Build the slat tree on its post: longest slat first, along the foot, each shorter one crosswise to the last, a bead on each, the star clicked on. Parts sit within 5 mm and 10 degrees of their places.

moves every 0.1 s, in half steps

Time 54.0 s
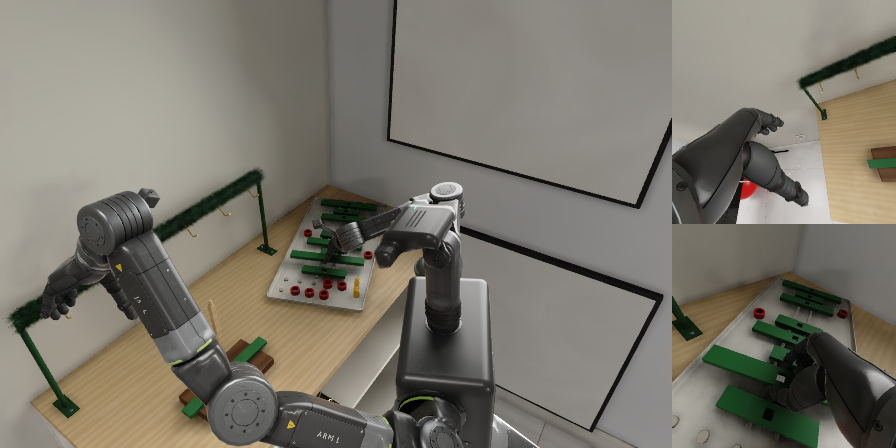C535 R489745550459591508520500598013t515527624i517566625m507544563r490541557l479540552e579689540 L401637387500600500598500479096t515512623i521394624m504394625r487393622l472396602e464649350

R478416456500466500500e514502497
R468416439502452500500
R459424428502444500500r499501499l500501499
R457432422500440500500
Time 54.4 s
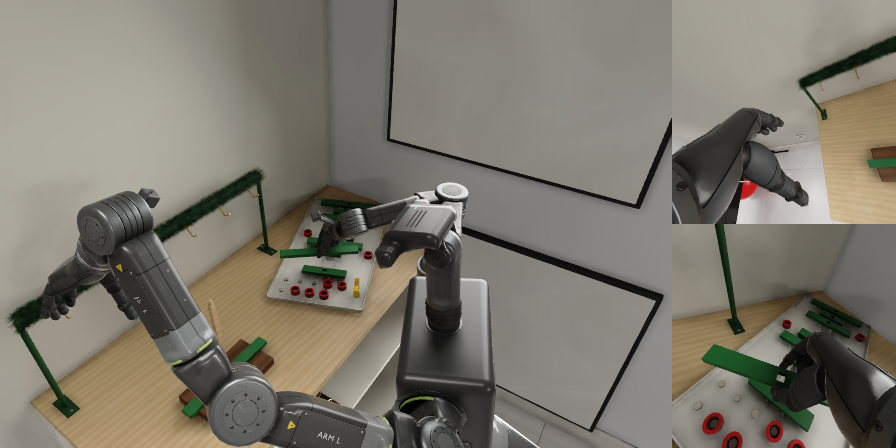C535 R482730538459591496488499599014t515527624i517566625m507545562r490542556l478542551e580689540 L401637386500600500598500479096t515512623i521394624m504394625r487393622l472396602e464649350

R455438419500440500500
R455440419500440500500
R455440419500440500500
R455442421498440500500
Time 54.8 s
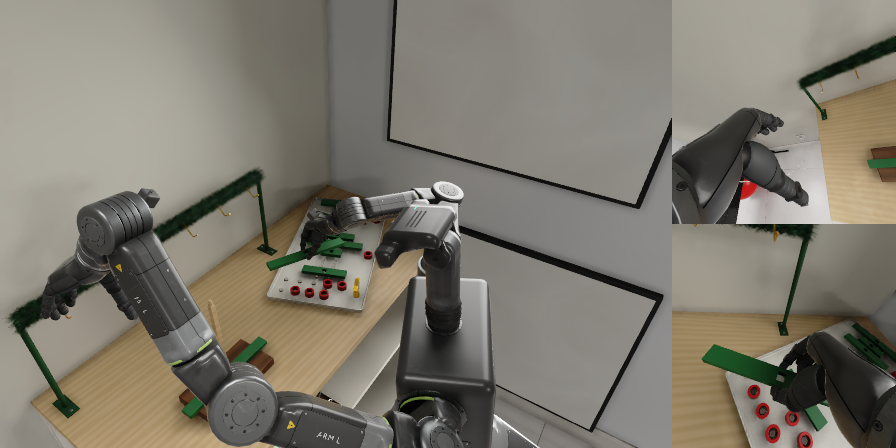C535 R473719522464591480450500587014t515527624i517566625m507545562r490542556l478542550e576689541 L401638386500600500598500479096t515512623i521394624m504394625r487393622l472396602e464649350

R455442421498440500500
R453444419500440500500
R454442417500438502500t503520494r500501500
R454442417500440502500
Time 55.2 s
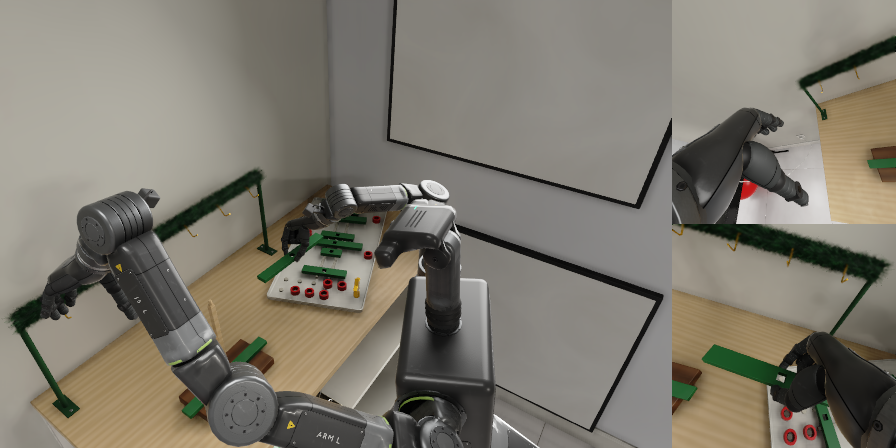C535 R465708507475591467420500560014t516527624i517566625m507545562r490543556l478542550e565688543 L401638387500600500598500479096t515512623i521394624m504394625r487393622l472396602e464649350

R454440415500440502500e421484503
R452442415500440500500e414480498
R452442415500440500500
R452444413500440500500
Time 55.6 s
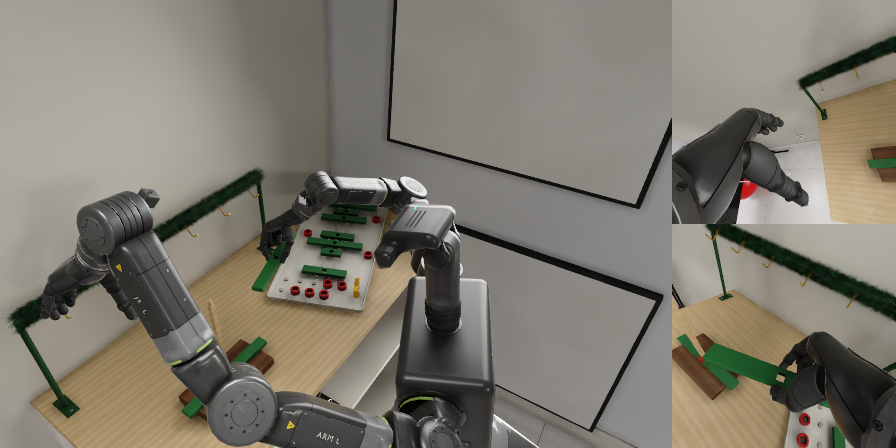C535 R456698490491591460403501524014t516527624i517566625m507545562r490543556l478542550e549685542 L401638386500600500598500479096t515512623i521394624m504394625r487393622l472396602e464649350

R452442411500440502500
R450442411500440502500
R450444411500440500500
R450444409500440500500
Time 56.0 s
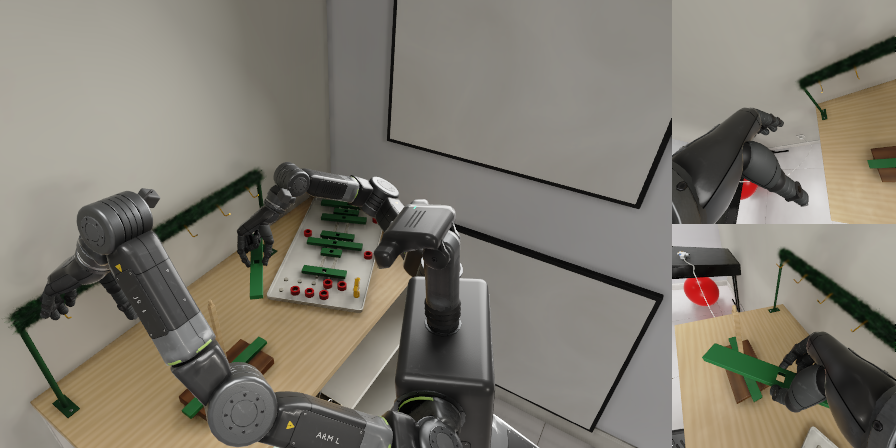C535 R446687474507591459401501484014t516527624i517566625m507545562r490543556l478542550e527681537 L401637387500600500598500479096t515512623i521394624m504394625r487393622l472396602e464649350

R450444407500440500500e388468435
R450446407500440502500
R451450405500442502500
R449460405500442500500
